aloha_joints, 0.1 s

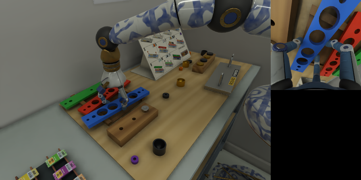R joints -36 70 -12 40 12 71 33, 608 343 49, 0 0 -100, 100 -9 1, 61, tips 0 -46 147, 28 21 145, -28 21 145. Torso joints 550. Base. Camera 201 628 425, 60 -58 -55, -72 -70 -5
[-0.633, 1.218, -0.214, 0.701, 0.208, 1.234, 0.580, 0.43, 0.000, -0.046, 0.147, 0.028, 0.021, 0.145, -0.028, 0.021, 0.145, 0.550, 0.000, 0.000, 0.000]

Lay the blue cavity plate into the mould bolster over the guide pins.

[-0.628, 1.069, -0.214, 0.930, 0.199, 1.156, 0.521, 0.33, 0.000, -0.026, 0.142, 0.022, 0.007, 0.142, -0.023, 0.007, 0.142, 0.550, 0.000, 0.000, 0.000]
